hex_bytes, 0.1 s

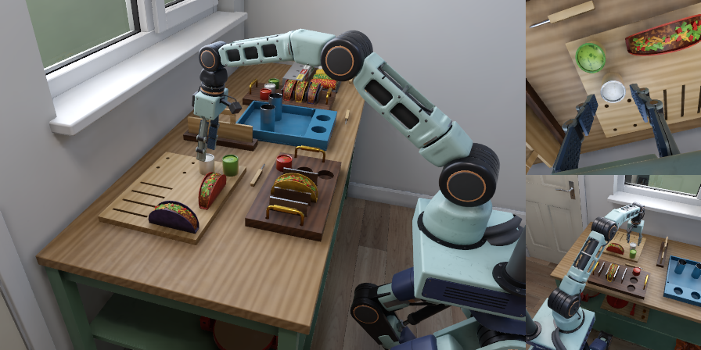R -154 607 1083, -14 99 4, -31 0 -95, 62. Base. Camera 707, 1 54 84, 100 -2 0

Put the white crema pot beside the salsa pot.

8157F68648008008008C7800800800
